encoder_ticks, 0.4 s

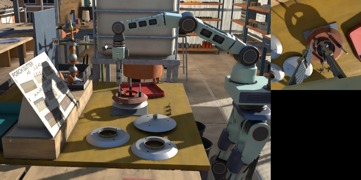R joints -6 57 -13 44 11 79 -2, 700 18 1067, 0 0 -100, -2 -100 0, 29. Torso joints 437. Base. Camera 556 1664 1548, 3 -95 -31, -100 -4 1
1975,2701,1902,2548,2172,2952,2030,29,437,0,0,2048

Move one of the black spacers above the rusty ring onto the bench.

1973,2725,1908,2605,2174,2872,2025,29,437,0,0,2048
